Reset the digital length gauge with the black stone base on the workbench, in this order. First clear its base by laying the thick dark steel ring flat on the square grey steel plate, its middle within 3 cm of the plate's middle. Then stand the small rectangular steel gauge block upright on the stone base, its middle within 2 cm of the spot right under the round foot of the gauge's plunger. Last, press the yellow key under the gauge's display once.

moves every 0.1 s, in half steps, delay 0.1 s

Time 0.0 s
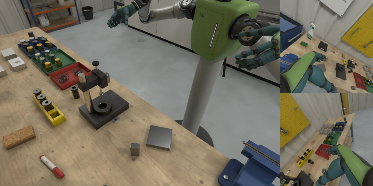C542 R464584496469553421413518546096t515488623i521606624m504606625r487607622l472604602e505605590 L571557375423545544537476590096t515512623i521394624m504394625r487393622l472396602e651607366

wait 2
Li501500500r500511501l500502501
Li502500500m501500500r500542494l502524507
Li502500500m502500500r502563467l506554496
Lr503549448l507560468
Ll505537455
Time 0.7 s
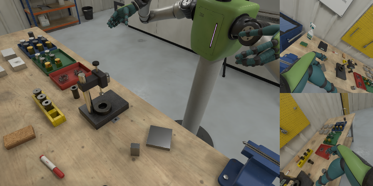C542 R464584496469553421413518546096t515488623i521606624m504606625r487607622l472604602e505605590 L571557375423545544537476590096t515512623i523395624m505394625r488439612l474425609e651607366

Lr501503481l501510466
Ll500500486
Lr500500498l500498495
Lr500499496l500499497
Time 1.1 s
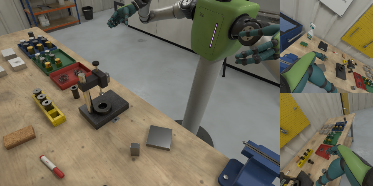C542 R464584496469553421413518546096t515488623i521606624m504606625r487607622l472604602e505605590 L571557375423545544537476590096t515512623i523394624m506394625r490460570l478462563e651607366

L495502496502500501500
L489506489504498502500r500500498
L482510480506498500500r500500499e487512501
L476514473508498501500e478516500
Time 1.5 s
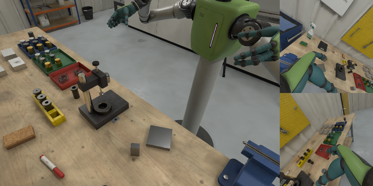C542 R464584496469553421413518546096t515488623i521606624m504606625r487607622l472604602e505605590 L569557374422544544537474589096t515512623i523394624m506394625r490460567l478461560e651608366

L468518468510496502500e476518501
L459524464513496501500e474520500
L449530460513496501500e469522502
L441538459513494499500e462526502
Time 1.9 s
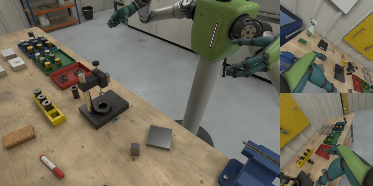C542 R464584496469553421413518546096t515488623i521606624m504606625r487607622l472604602e505605590 L561562366421540547535467588096t515512623i523394624m506394625r490460566l478461560e645612366

L431546461513494499500e457526504
L420554463514496497500e451528504
L411562468513496494500e446526506
L401570477509496493500e441524506
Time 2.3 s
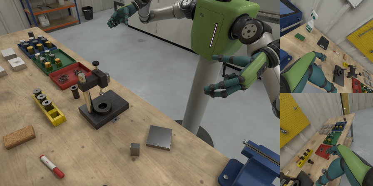C542 R464584496469553421413518546096t515488623i521606624m504606625r487607622l472604602e505605590 L545572358420536548532457585096t515512623i523394624m506394625r490460566l478461560e636617367

L393576487506498490500e436524509
L389578498503500488500e432520509
L383580511499500487500e428516512
L383580524494502487500
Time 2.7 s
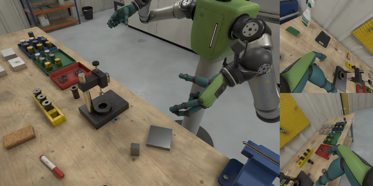C542 R464584496469553421413518546096t515488623i521606624m504606625r487607622l472604602e505605590 L522589356423541550528451583096t515512623i523394624m506394625r490460566l478461560e622622368

L380582535491504485500
L382578545485506483500e425500515
L390572553481506484500e428494514
L396566559477508487500e430492517
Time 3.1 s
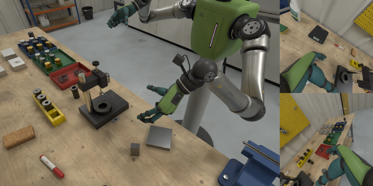C542 R464584496469553421413518546096t515488623i521606624m504606625r487607622l472604602e505605590 L497607365431553549526456586096t515512623i523394624m506394625r490460566l478461560e606624372

L403562562475510488500e432492518
L413554560472510489500e436488519
L424546560470510490500e440486519
L434538555471510492500e448484518
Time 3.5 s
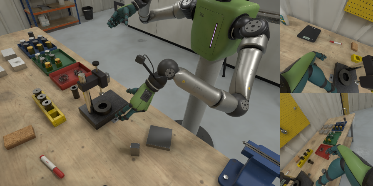C542 R464584496469553421413518546096t515488623i521606624m504606625r487607622l472604602e505605590 L477620378440568542529470591096t515512623i523394624m506394625r490460566l478461560e591621376

L441532549471510492500e452482517
L450526542474510494500e457484515
L461520538476508497500e464486514
L468516532477506497500e471488512
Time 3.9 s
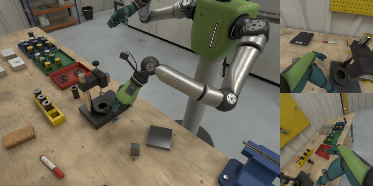C542 R464584496469553421413518546096t515488623i521606624m504606625r487607622l472604602e505605590 L465628388447579531536488593096t515512623i523394624m506394625r490460566l478461560e580618379

L473512524484506498500e477488510
L482508517487506499500e484492507
L489504511492504499500e490496504
L495502507e495498502
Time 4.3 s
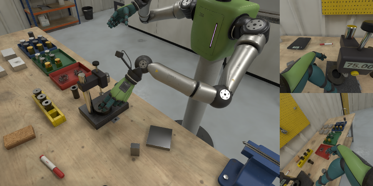C542 R464584496469553421413518546096t515488623i521606624m504606625r487607622l472604602e505605590 L460630393449583523540499592096t515512623i523394624m506394625r490460566l478461560e574615382

hold
L500500500
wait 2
L495514502
L487528506497500501500
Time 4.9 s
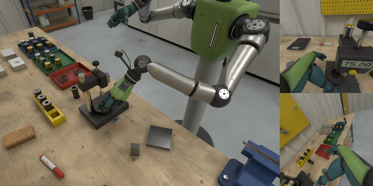C542 R464584496469553421413518546096t515488623i521606624m504606625r487607622l472604602e505605590 L460630393449583523540499592096t515512623i523394624m506394625r490460566l478461560e574615382

L483538510
L480542513
L478542513
L479536509
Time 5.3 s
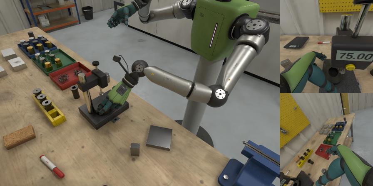C542 R464584496469553421413518546096t515488623i521606624m504606625r487607622l472604602e505605590 L456638395449583522540500592096t515512623i523394624m506394625r490460566l478461560e572618385

L482530508
L484524507
L492514503500498500500
hold
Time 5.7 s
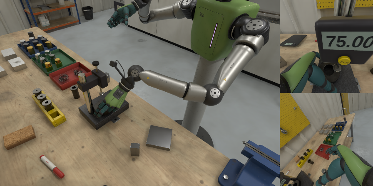C542 R464584496469553421413518546096t515488623i521606624m504606625r487607622l472604602e505605590 L452644397449583522540501592096t515512623i523394624m506394625r490460566l478461560e569620389

hold
hold
Lt500495501i500508501m500505500
hold
Lt500496501i500507500m500505500
